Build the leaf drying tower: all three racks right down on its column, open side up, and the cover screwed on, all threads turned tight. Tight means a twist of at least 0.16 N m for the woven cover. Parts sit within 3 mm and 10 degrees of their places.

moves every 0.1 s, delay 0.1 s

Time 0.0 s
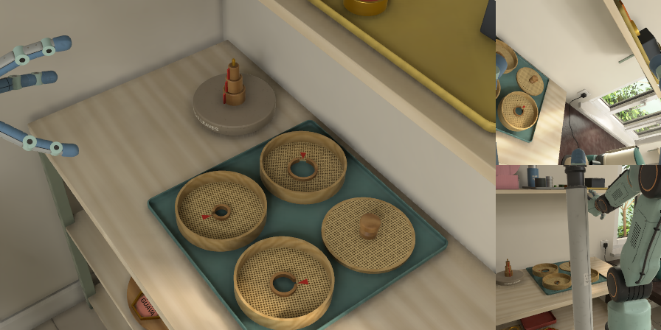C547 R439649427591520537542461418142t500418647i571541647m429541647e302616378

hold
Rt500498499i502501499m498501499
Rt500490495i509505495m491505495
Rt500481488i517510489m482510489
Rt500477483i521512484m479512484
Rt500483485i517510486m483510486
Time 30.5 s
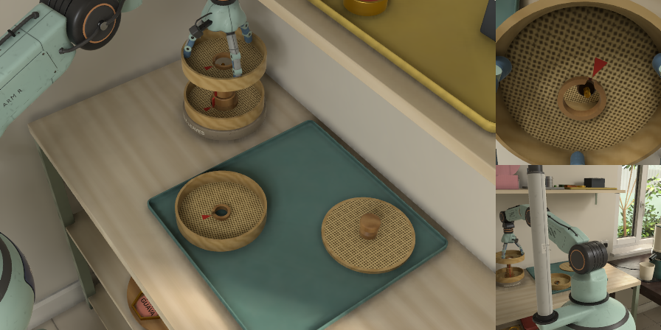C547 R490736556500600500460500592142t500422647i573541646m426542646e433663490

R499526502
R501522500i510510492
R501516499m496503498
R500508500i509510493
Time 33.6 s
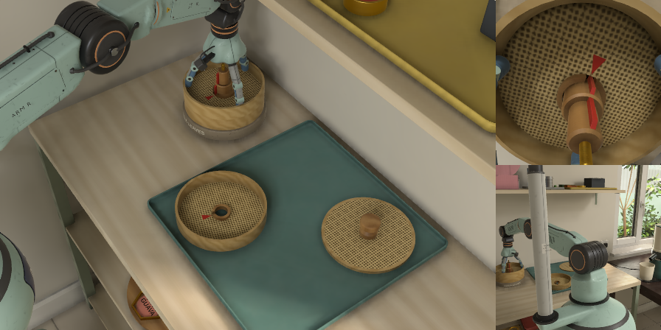C547 R490758558499600499456500590142t500421647i573542645m428541646e435677493

R500496500t500500501i496498501m502499501
R500490500t500510503i482490505m515491505
R500481500t500503500i496498500m503499500
R500472499t500502500i495497501m505497501
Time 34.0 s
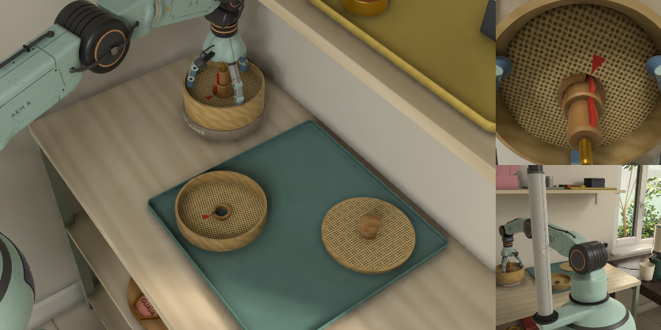C547 R490756558499600499456500590135t500424648i565538648m435537648e435676493

R500466497500501501500t500515502i479488502m522488501
R500466489500503501500t500499499i501500499m499501499
R500472477500505500500t500495498i507504497m492505497
R500482460500506500500t500490497i514508496
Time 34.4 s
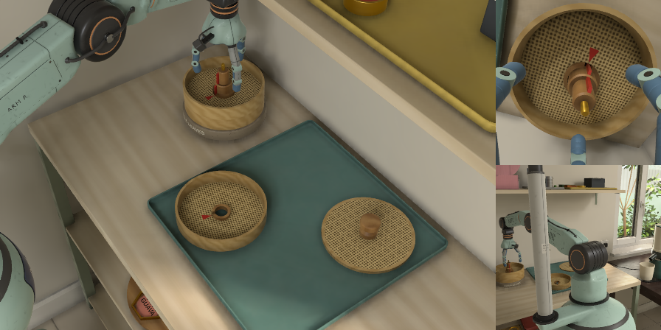C547 R490743556498600499458500591105t500435650i551529651m450529650e434667491

R499491447500507500500
R499498440499507500500
R499504438499507500500
R499512440499507500500
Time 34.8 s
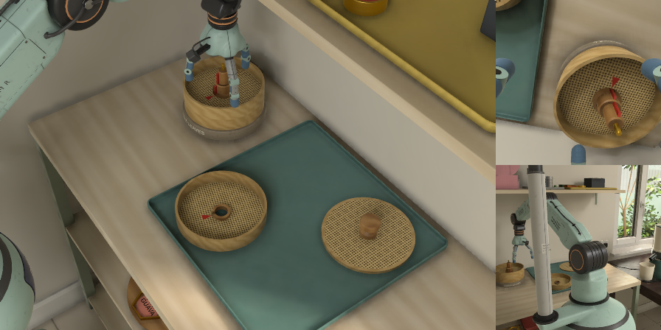C547 R490738534499600500467500594132t500426647i564537647m436537647e433642478

R499518441499506500500
R499523442499506500500
R499526443500507500500
R500526447500507500500
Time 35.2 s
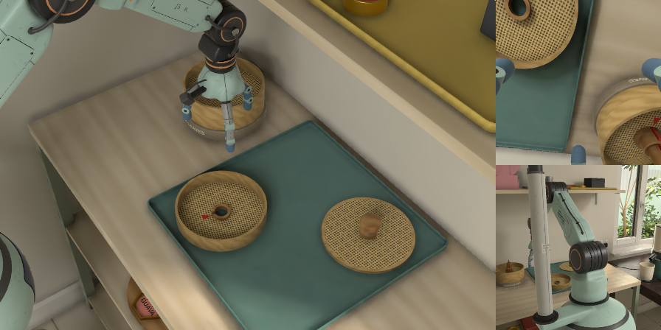C547 R490745508499600500477500597133t500425647i564537647m436537646e433632466

R500525448499507500500
R500522454499506500500
R499518462499505500500
R499514472499504500500
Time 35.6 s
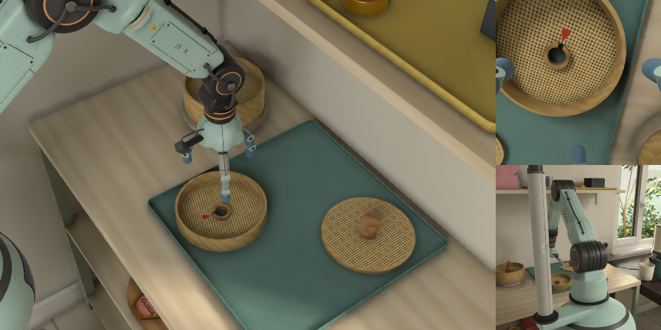C547 R490756486499600500486500599133t500425647i564537647m436537646e437630458

R500510481
R500506489
R500502496500500500500
hold
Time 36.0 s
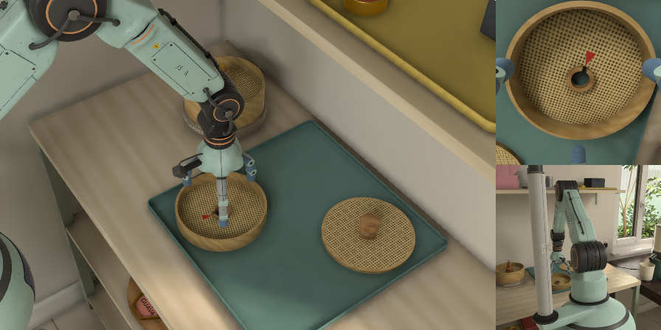C547 R490760477499600500490500599133t500425647i564537647m436537646e439630455

hold
R500508503
R500517505t500498500i502501500m498501500
R500521504
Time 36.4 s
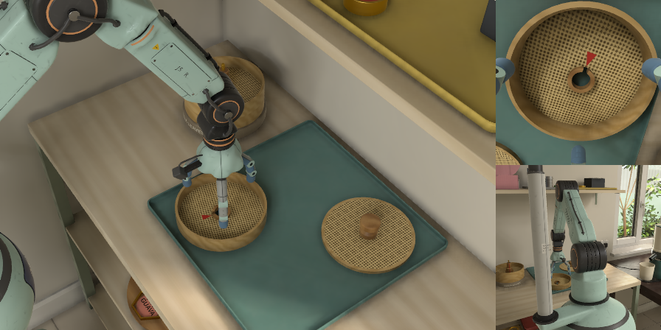C547 R489761477499600500490500600133t500425647i564537647m436537646e439631455

R500520502500500499500t500496500i503502500m497502500
R500517500
R500514500t500496500i504502500m496502500
R500509500t500494499i505503499m495503499
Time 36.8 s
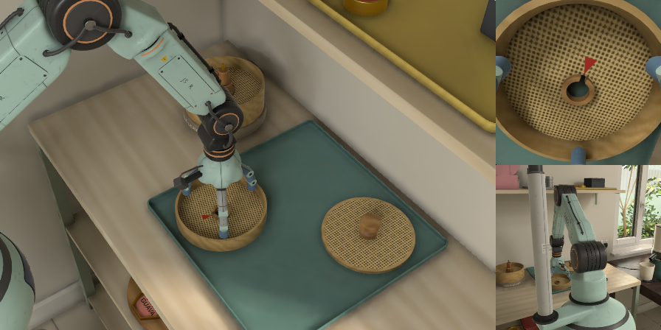C547 R489770478500600500490500599141t500421647i568539646m432539646e443637457

R500506500
R500503500
R500502500i502501499m498501499
R500501500m497501499
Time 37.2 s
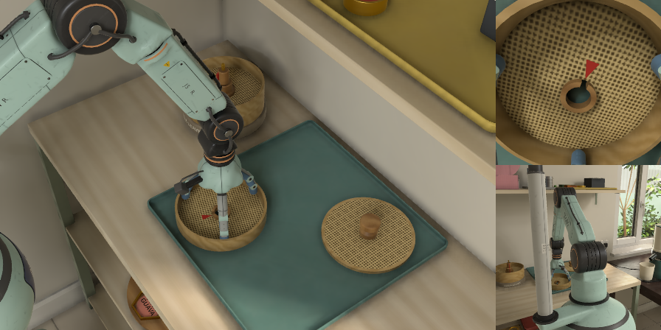C547 R489773478500600500490500600142t500417646i571541646m429541646e444639458

R500499500t500498499
R500497500i503502499m497502499
R500494500t500498498m496502498
R500489500i504502498
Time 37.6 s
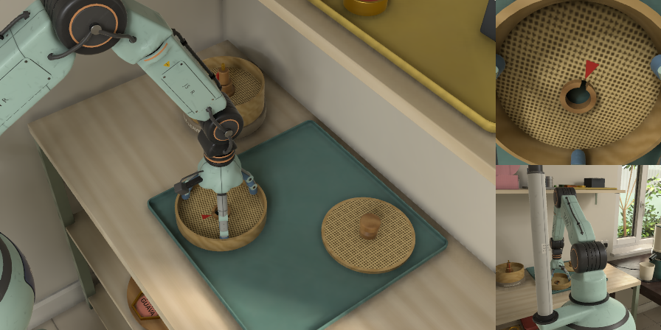C547 R489773478500600500490500599142t500417646i571541646m429541646e444638458

R500485500t500497498
R500481500m495502498
R500480500i505502498m495503498
R500487500t500496499
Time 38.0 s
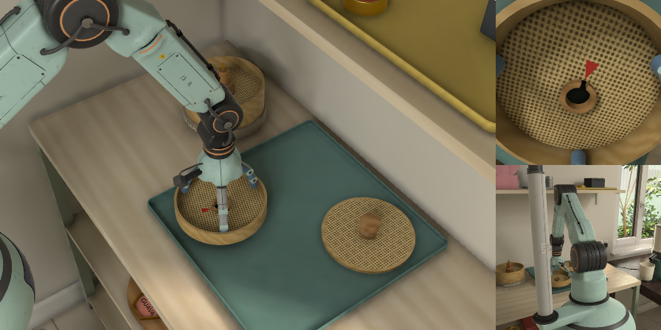C547 R489767478500600500490500599142t500417645i571541646m429541646e441634457

Ri506503497m494503497
hold
Rm494504497
Rt500496498m493504497
R500494508i507503496m493504496
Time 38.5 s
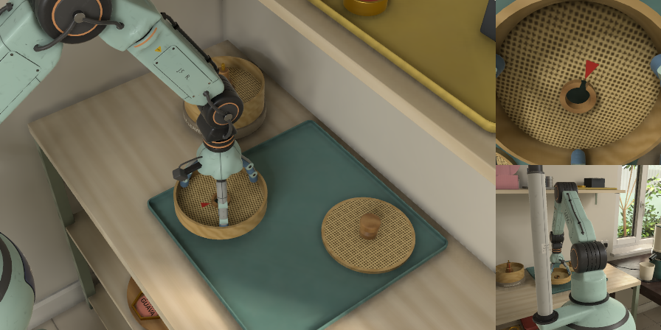C547 R489763478500600500490500600142t500417646i571541646m429541646e440632456

R500487518500498500500i507503496
R500479531500496500500t500495498
R500473539500495500500t500496498i508504496m492505495
R500469545500494500500
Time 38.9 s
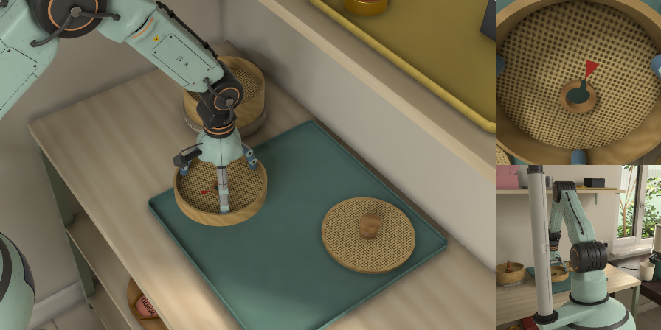C547 R489758486500600500487500599142t500417645i571541646m429541646e437631458

R500467549500493501500t500497498m491505495
R500467551501493501500t500497499i508504496
R501468551501494500500t500497499m490505495
R500471551500494500500t500498500i509504496
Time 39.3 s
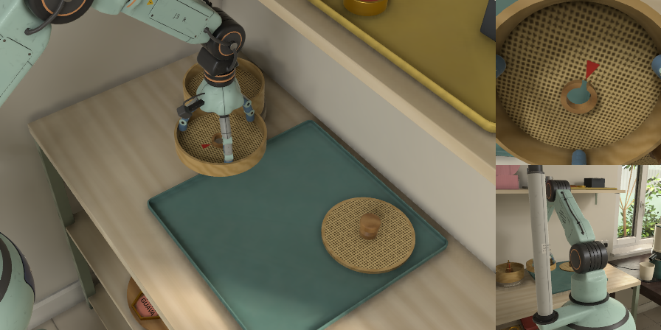C547 R489744507499600500478500597142t500418645i572542646m429542646e432630465

R500475554500493501500m490504495
R501483557501493501500t500498500m489504495
R501491558501493500500
R500497557501494500500t500498499i510502495m489503495
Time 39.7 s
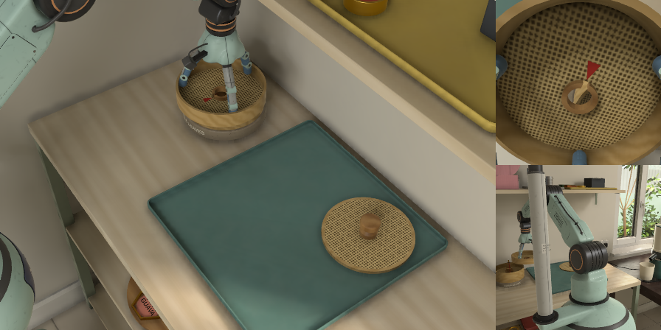C547 R490733530499600499468500595142t500419646i571543646m429543646e431638475

R501502552501494500500m489503495
R501507544501495500500
R501510533501497500500i511503494m490502495
R501513520t500496498
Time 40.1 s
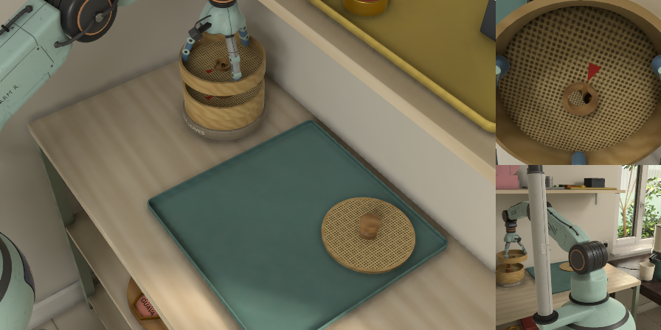C547 R490734552498600499460500592142t500421647i571542646m426543645e433658488

R501514508
R501509502i511505495
Rt500496499m491502496
Ri512505494
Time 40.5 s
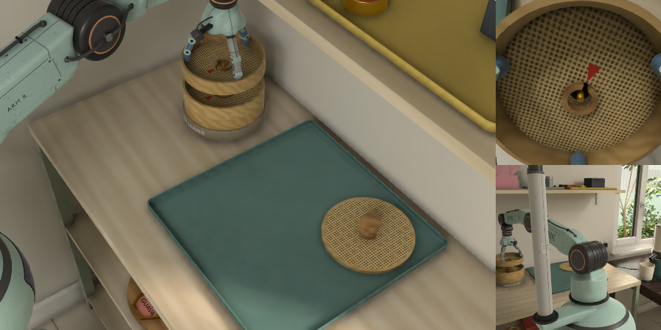C547 R490739558498600500459500591142t500420646i572541646m426543645e434669492

Ri512505494m492502496
hold
R500500500499499500500t500497499i512506493m492502495
R499501501498497501500
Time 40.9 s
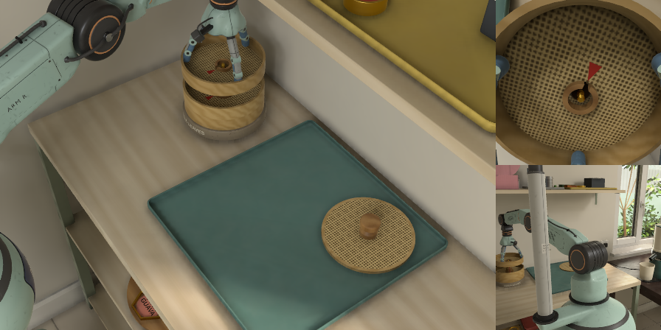C547 R490739558498600500459500591142t500420647i573541646m427542646e434669492

R499503501
R500505500i511506493
R500506499t500495498
R500508500
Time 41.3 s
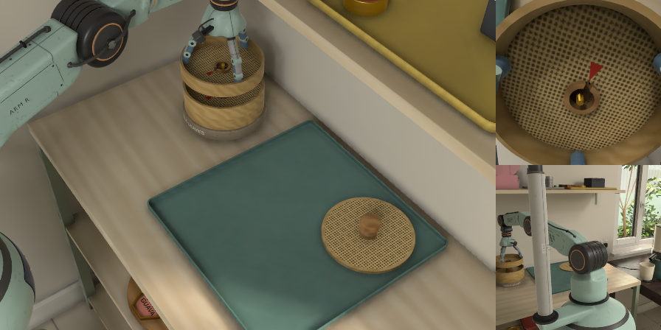C547 R490741558497600498457501590142t500421647i574542645m427541645e435673493

R500511500
R500513500i511506494m492504496
R500511500
R499511500
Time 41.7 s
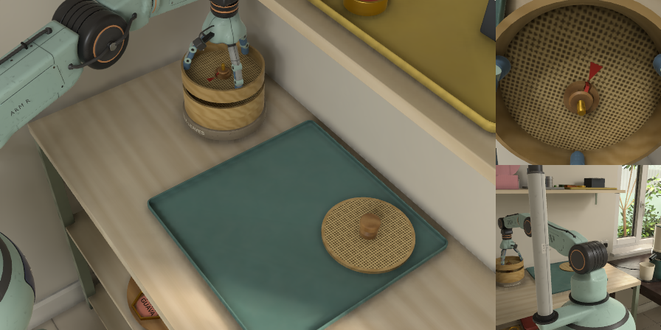C547 R490745558497600498457501590142t500421647i573542645m427541645e435674493

R499510500t500494498m492505496
R500508500i511506494
R500505500
hold
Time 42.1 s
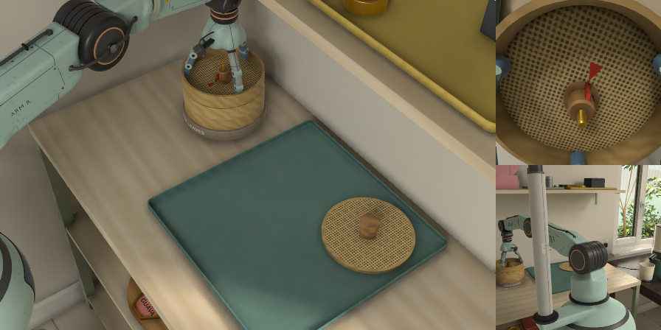C547 R490749558498600498457501590142t500421647i573542646m427542646e435675493

Ri510507494
Rm493505495
Rt500497499i503502498m499501499
R500501500t500502499i496498500m504498500
R500500500i494497500m503498501
R500498500i496498501m502499501
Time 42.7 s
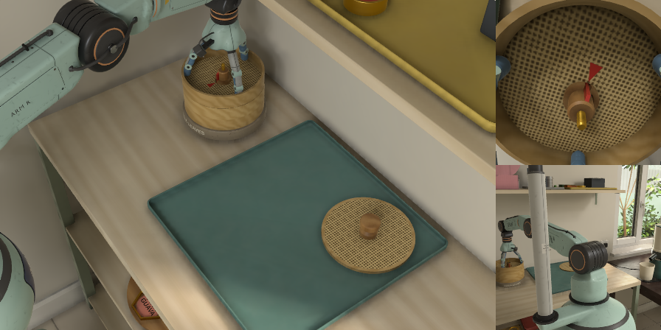C547 R490749558498600498457501590142t500422647i571541646m429541645e435676493

R500495500t500501501i495498502m506497502
R500489500t500513503i482490505m521488505
R500482500t500502501i497498501m505498501
R504478495t500512502i483490503m516491503
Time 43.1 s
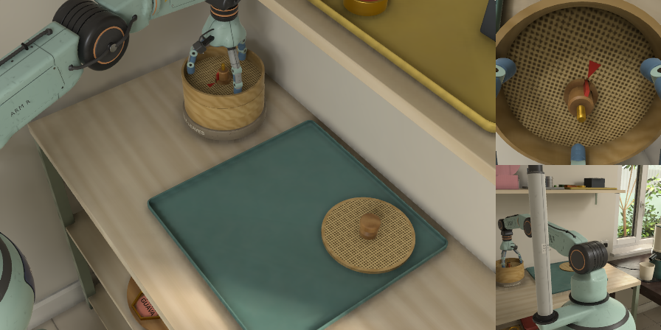C547 R490746558497600498457501590123t500430648i560535649m441534649e435675493

R510477487t500494498i506503497m495503497
R519483475500500499500t500505498i497498497m503498497
R528490465500500497500t500506498i499499497m502499497
R534495456501500496500t500511499i494497499m506496499
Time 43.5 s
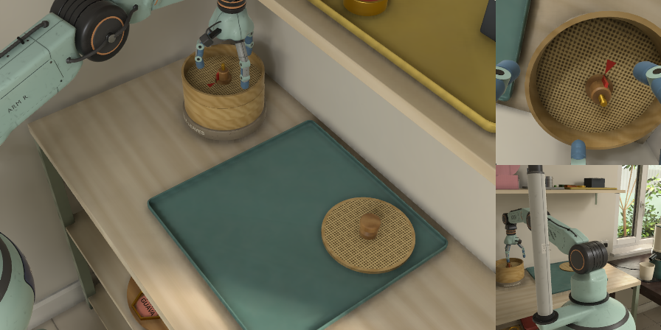C547 R496738550499600498457501590117t500432647i557533648m443533647e436667490

R537499452501500496500t500510499i491495499m509495499
R537504452500500496500t500508500i490495500m510494500
R538508453500500496500t500506500i490494500m510494500
R539510453501500495500t500505500i490494500m511494500
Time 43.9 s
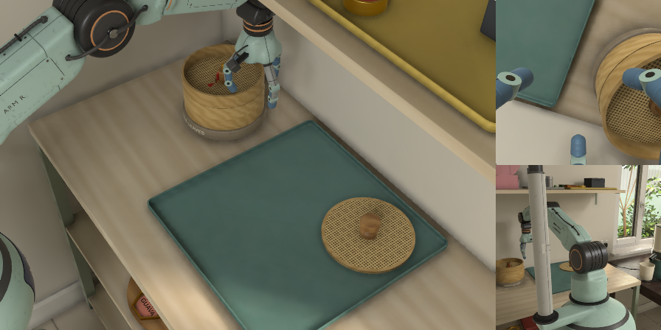C547 R512738530505600499457503590093t500444647i547527647m454527647e442656479

R538512452501499495500t500506500i490494500m510494500
R538514452500499496500t500507500i490494500m510494500
R537514453500500496500t500509500i491495500m504498500
R537514454500500495500t500512500i495497500m505497500
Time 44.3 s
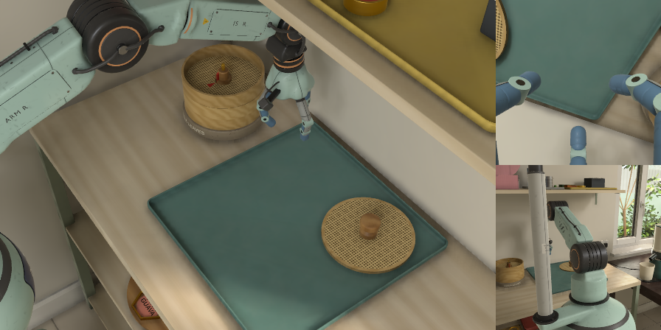C547 R529744509511599500456504590070t500452647i535520647m465520647e449655468

R537514454501500495500t500509500i499499500m501499500
R537514453501500495500t500510497i485491495m516491495
R537514453500500495500t500502500i498499500m502499500
R537513455500500495500t500508499i491495498m509495498
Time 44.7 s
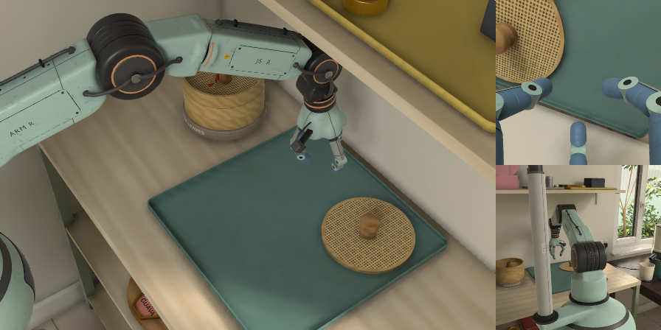C547 R545750488517599501456506590048t500465645i526515645m474515645e456660458

R535514457501500496500t500500502i506504502m495503502
R530512462501500496500
R524509470500500496500
R518506478t500499500
